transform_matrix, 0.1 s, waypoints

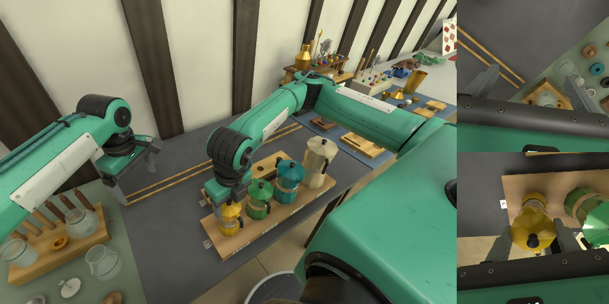R 363 146 143, 0 0 -100, 12 -99 0, 63. L 525 327 198, -1 0 -100, -57 82 1, 102. Base. Camera 109 314 619, 62 -40 -68, -55 -84 0
right matrix: 0.993 0.117 0.002 0.363 0.117 -0.993 0.004 0.146 0.002 -0.004 -1.000 0.143; gripper: 0.063
left matrix: -0.822 -0.569 -0.011 0.525 -0.569 0.822 0.002 0.327 0.008 0.008 -1.000 0.198; gripper: 0.102
base: 0.000 0.000 0.000

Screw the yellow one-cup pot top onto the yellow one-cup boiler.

right matrix: 0.993 0.116 0.001 0.364 0.116 -0.993 0.004 0.146 0.002 -0.004 -1.000 0.145; gripper: 0.053
left matrix: -0.830 -0.558 -0.012 0.525 -0.558 0.830 0.002 0.326 0.009 0.008 -1.000 0.198
